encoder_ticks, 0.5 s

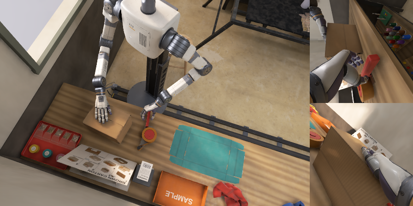R joints 8 15 -37 92 39 -28 -23, 511 20 936, 31 33 -89, 62 64 46, 30, tips 54 104 74, 27 144 96, 5 154 102, -17 146 97, -40 123 85. L joints -37 24 -11 107 0 -11 -45, 332 250 851, 61 36 -71, -52 86 0, 44, tips 15 -17 124, 21 -76 125, 4 -76 125, -13 -77 122, -28 -79 109. Torso joints 907. Base. Camera 705 499 2241, -33 -19 -92, -62 79 6
2145,2223,1632,3094,2487,1733,1783,30,54,104,74,27,144,96,5,154,102,-17,146,97,-40,123,85,1629,2324,1920,3270,2053,1924,1540,44,15,-17,124,21,-76,125,4,-76,125,-13,-77,122,-28,-79,109,907,0,0,2048

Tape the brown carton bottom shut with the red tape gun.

2148,2221,1630,3085,2482,1725,1783,29,58,102,75,26,142,98,4,152,104,-18,144,97,-40,123,85,1651,2314,1909,3214,2048,1959,1538,44,15,-18,124,21,-76,125,4,-77,125,-13,-77,122,-27,-79,109,907,0,0,2048
